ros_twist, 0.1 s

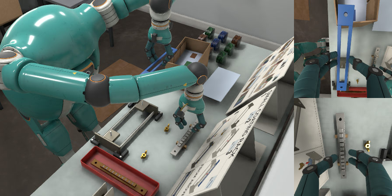R 581 68 60, 0 -2 -100, -100 1 0, 26, tips 0 -22 145, 12 21 146, -12 21 147. L 375 191 193, 0 0 -100, 100 -2 0, 24, tips 0 21 145, 12 -20 147, -12 -20 146. Base. Camera 867 -608 858, -42 61 -68, 83 56 -1

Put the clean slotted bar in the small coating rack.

right_twist: {linear: {x: 0.000, y: 0.000, z: 0.000}, angular: {x: 0.00, y: 0.00, z: 0.00}}
right_gripper: {position: 0.026}
right_thumb: {thumb_x: 0.000, thumb_y: 0.000, thumb_z: 0.000}
right_index: {index_x: 0.000, index_y: 0.000, index_z: 0.000}
right_middle: {middle_x: 0.000, middle_y: 0.000, middle_z: 0.000}
left_twist: {linear: {x: 0.000, y: 0.000, z: 0.000}, angular: {x: 0.00, y: 0.00, z: 0.00}}
left_gripper: {position: 0.009}
left_thumb: {thumb_x: 0.000, thumb_y: 0.000, thumb_z: 0.000}
left_index: {index_x: 0.000, index_y: 0.000, index_z: 0.000}
left_middle: {middle_x: 0.000, middle_y: 0.000, middle_z: 0.000}
cmd_vel: {linear: {x: 0.000, y: 0.000}, angular: {z: 0.00}}
